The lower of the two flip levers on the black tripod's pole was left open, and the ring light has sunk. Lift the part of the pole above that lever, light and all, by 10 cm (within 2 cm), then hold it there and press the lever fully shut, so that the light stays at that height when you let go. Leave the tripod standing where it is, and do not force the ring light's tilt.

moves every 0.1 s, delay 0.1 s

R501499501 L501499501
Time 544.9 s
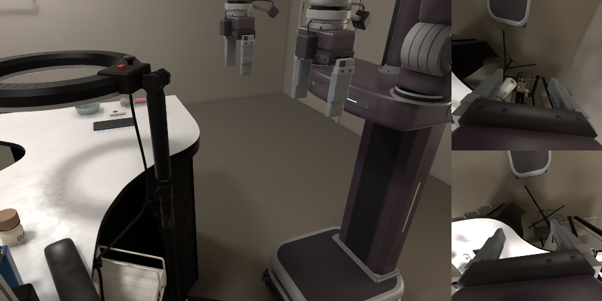C527 R510546466500600499535500406094e556452502 L543545392500600501536500407094e594451420

R499504498499499502500 L497501502499500502500
R495510493496498505500 L491504503497500506500
R491518488493496509500 L484508504494501510500
R487524484491495512500 L478510505493501514500
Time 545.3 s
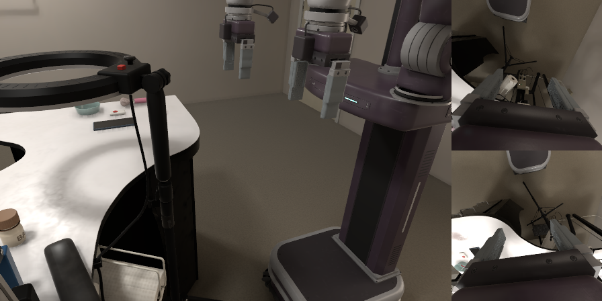C527 R508549464495600496537498407094e556452501 L540547392495600497536499407094e594452421

R486527482490494513500 L474511506493502517500
R485528481490494514500 L473511507493502518500
R485527481490494515500 L474511507493502518500
R485528481490494515500 L474511507494502518500
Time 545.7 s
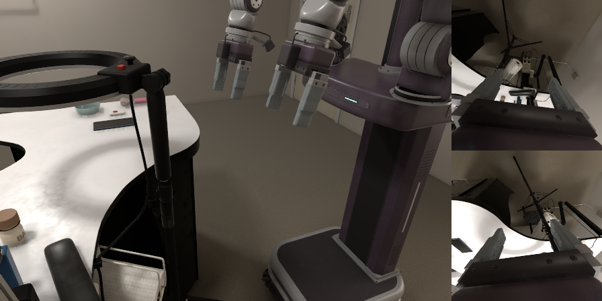C527 R500563455475595480547494412094e550457495 L527553395469594486534498406094e593453423

R486527481490494515500 L474510507495502518500
R486527481490494515500 L473510508495502519500
R486526481490495515500 L474510508495502519500
R486526481490495516500 L474509509495503519500
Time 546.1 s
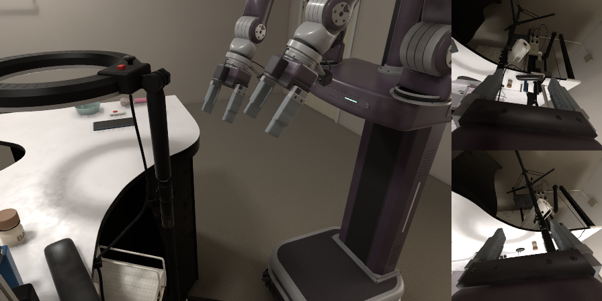C527 R493575446458584465556493417094e542466487 L516558397445581481532499405094e588456423

R486527481490495516500 L474509510495503519500
R485526481490495516500 L474509509495503519500
R486526481491495516500 L475510509496503518500
R487526482491495516500 L475509509496504518500
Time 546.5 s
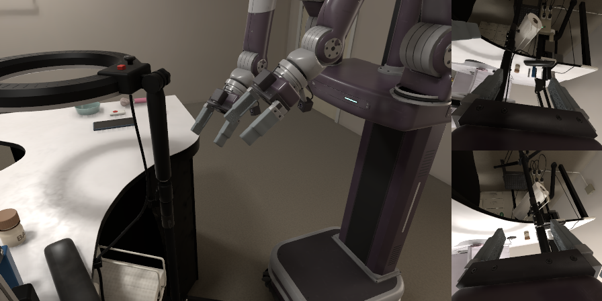C527 R486587438444567451563497422094e533482478 L504563401425563478528501404094e578464422

R487526482491495516500 L476509508496504519500
R487526482491495515500 L476509508496503519500
R488526482491492513500 L477509509496503519500
R489525482491488509500 L477508509495503518500
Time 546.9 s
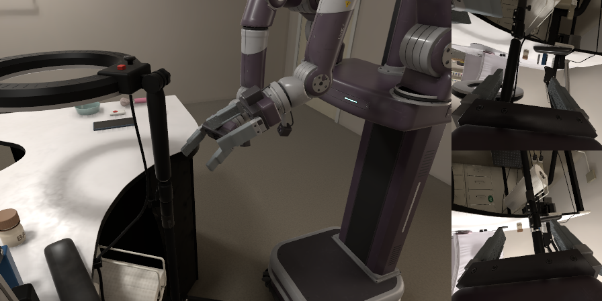C527 R480599430436548439570501428094e526503472 L493567404411540479523502403094e565478421

R491526482492485506500 L477508509495503518500
R492526482494483504500 L478508509496503519500
R493525484495484502500 L480508509496503517500
R494521486496486501500 L483507508496503515500
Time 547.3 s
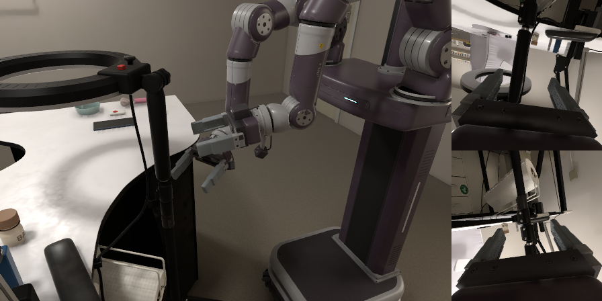C527 R476610421450537422584500446094e518522476 L483571407403514481519501402094e555495421

R496516490497489501500 L488505506497502512500
R497512493498492501500 L492503504498501509500
R499506496499494501500 L496501502499501506500
R500502499 L499500501
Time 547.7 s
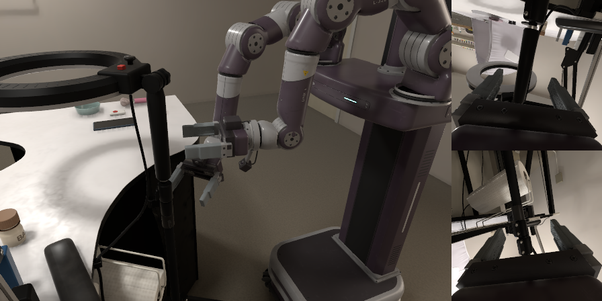C527 R474616418460534415590500457094e516531479 L479572409401500483517500401094e551505422

hold
hold
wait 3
R501498501 L501498501
hold
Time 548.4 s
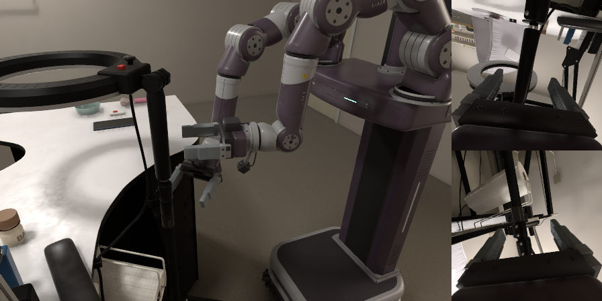C527 R474616418460534415591500458094e515531479 L479572409401500484516500401094e551506422

hold
L500499500500500500497
L495498500
L488498500500500500494
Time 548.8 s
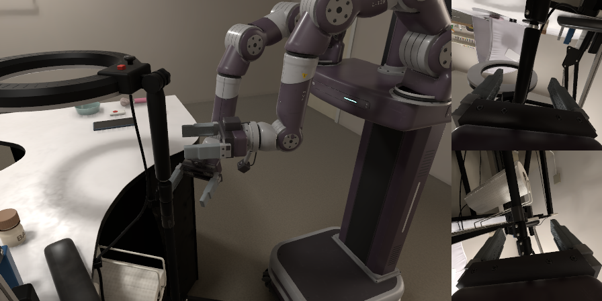C527 R474616418460534415591500458094e515531479 L478572409401500484516500401091e551505422

L481497499
L476496498499500500495
L474497498
L474497498500500499497
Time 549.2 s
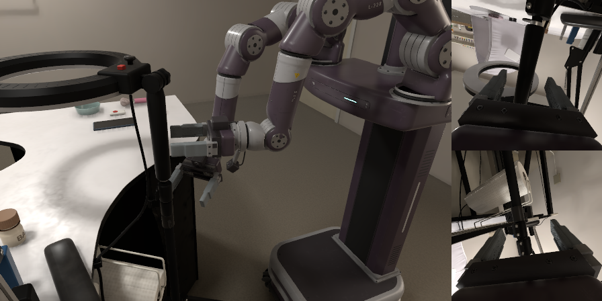C527 R474616418460534415591500458094e515531479 L469571408401499484516500401080e549507422

L479497498
L485498498
L491499498500501500500
L494499499
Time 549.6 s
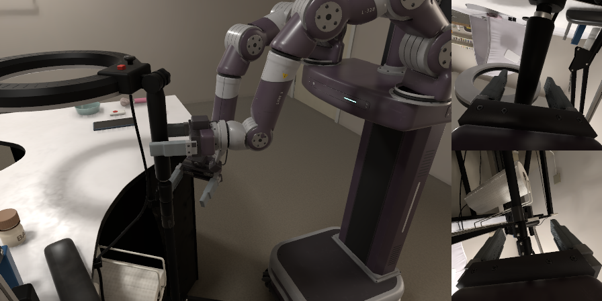C527 R474616418460534415591500458094e515531479 L460571407401500484516500401077e547509422

hold
hold
L501498501
L501498500500500500460
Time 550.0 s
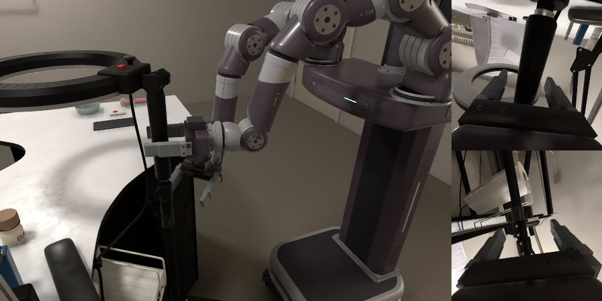C527 R474616418460534415591500458094e515531479 L459571407401500484516500401077e547509422

L501499500500500500460
L501499500500500500460
L501499500500500500460
hold
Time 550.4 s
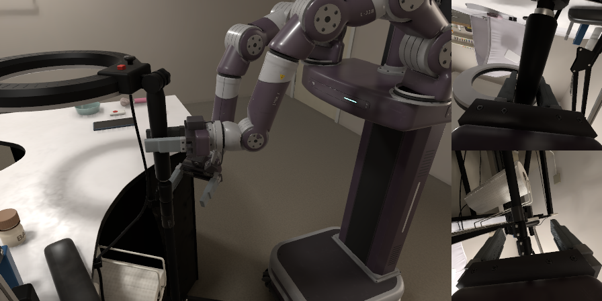C527 R474616418460534415591500458094e515531479 L459571407401500484516500401041e547509421

hold
L501496501
L501492501
L501483501
L501472501
L501466501
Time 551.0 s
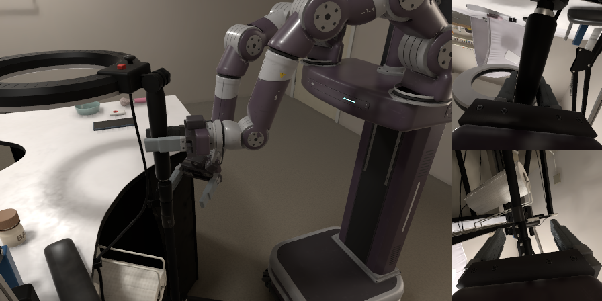C527 R474616418460535415591500458094e515531479 L459570407401501484516500401041e547507422

L501463501
L500464501
L500466501
L500469501
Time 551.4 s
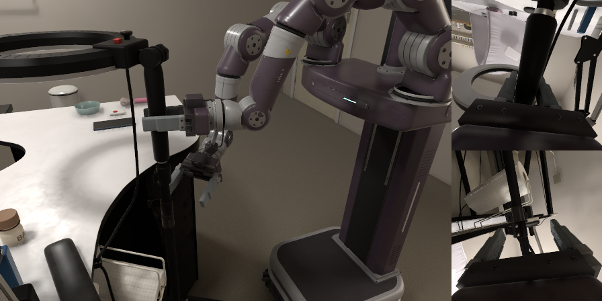C527 R474616418460534415591500458094e515530479 L459556407401501484516500401041e552495423

L501473500
L501478501
L501483501
L501489502
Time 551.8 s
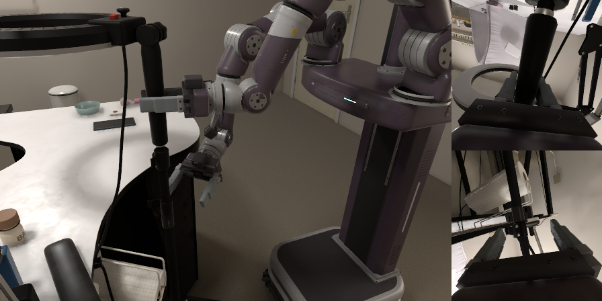C527 R474616418460534415591500458094e515530479 L459547407401501484516500401041e555489423

hold
L501496501
hold
hold
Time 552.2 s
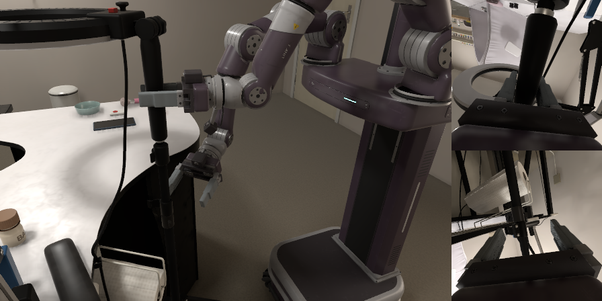C527 R474616418460534415591500458094e515530479 L459546407401500484516500401041e555488423

hold
hold
hold
hold
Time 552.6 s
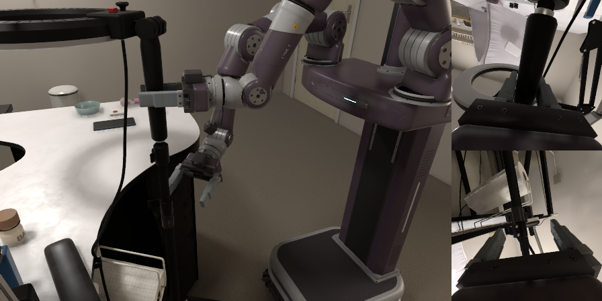C527 R474616418460534415591500458094e515530479 L459546407401500484516500401041e555488423

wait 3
R493496493499498500500
R486494486499496500500
R486495483500494500500
R490497483500493500500
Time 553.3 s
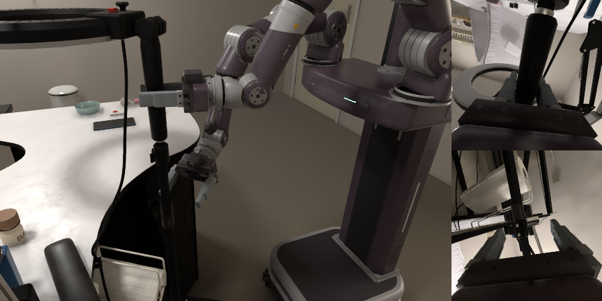C527 R470615414464534413592500462094e515533479 L459546407401500484516500401041e555488423

R493499484500493500500
R496499485500494500500
R499499485500494500500
R501499484500494500500
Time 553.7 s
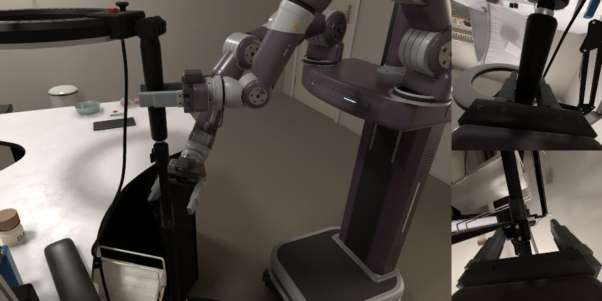C527 R467615406473534410596500471094e515538479 L459546407401500484516500401041e555488423

R503498486500495500500
R505498488500496500500
R506498492500497501500
R507498495500498501500
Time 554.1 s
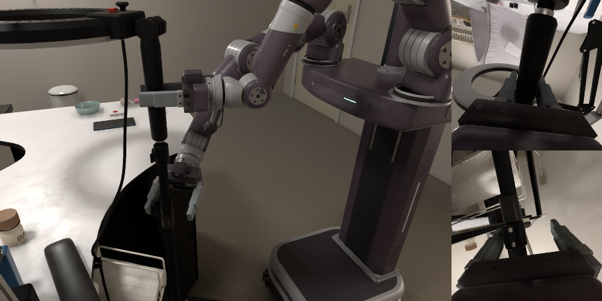C527 R468615400479534408598500478094e516541477 L459546407401500484516500401041e555488423

R506498497500499500500
R504498499
R503498500
hold
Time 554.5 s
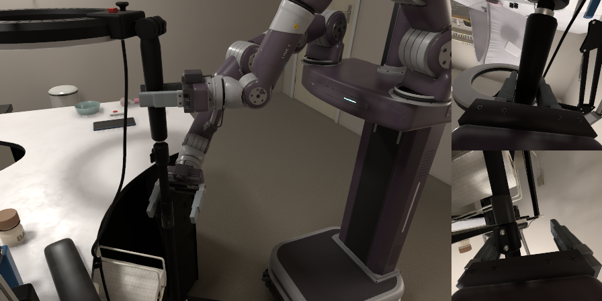C527 R469615398480534408598500479094e516541476 L459546407401500484516500401041e555488423

hold
L501496501
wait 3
R499499502500501500500 L501496502500500500540
R497499505500503500500 L501498502500500500540
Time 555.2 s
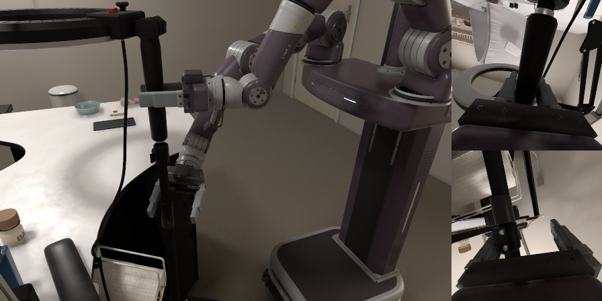C527 R469615398480534408598500479094e516541477 L459545407401499484516500401054e555488423

R496498511500506500500 L503504501500500499540
R497499517500509500500 L503504500
R503499525500510500500 L512502502
R509498531500509501500 L524501504
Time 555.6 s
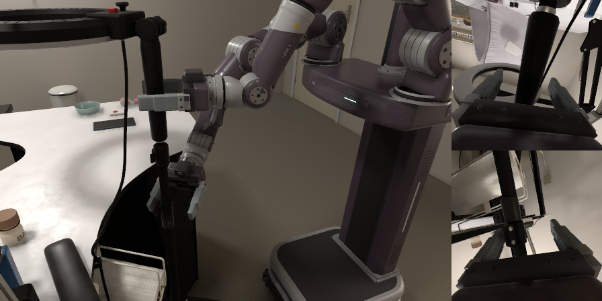C527 R468615406470534411595500467094e516536477 L461546407401500484516500401094e555488423

R513498534500508501500 L536500507
R515499533500508500500 L543500508
R515499528500506500500 L542500507
R513499523500505500500 L536500506
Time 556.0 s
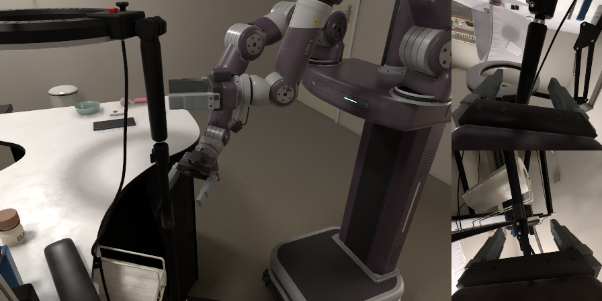C527 R474615420459534415590500457094e515529480 L477546410401500484516500401094e562483424

R510499517500504500500 L527501505
R508500513 L520501504
R505499507 L511500502
hold
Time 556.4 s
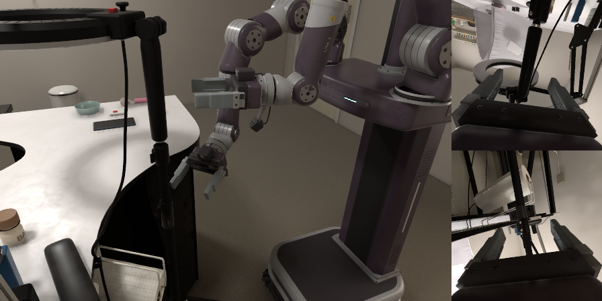C527 R477615425456534417589500454094e515528481 L486546412401500484516500401094e565481425

L501499500
hold
R501499500
hold
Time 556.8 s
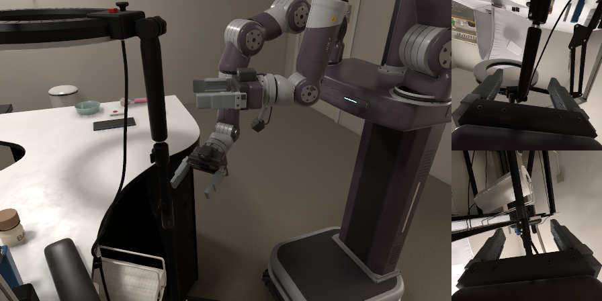C527 R477615425457534417589500454094e515528481 L486546412401500484516500401094e565481424

hold
hold
hold
hold
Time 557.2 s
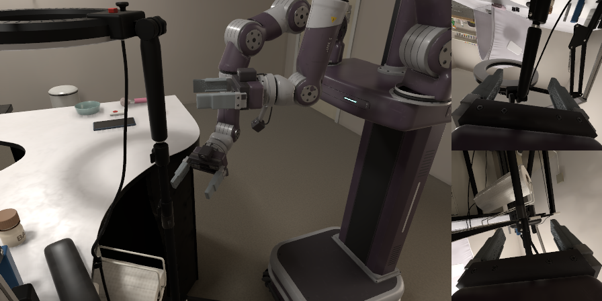C527 R477615425457534417589500454094e515528481 L486546412401500484516500401094e565481425

done
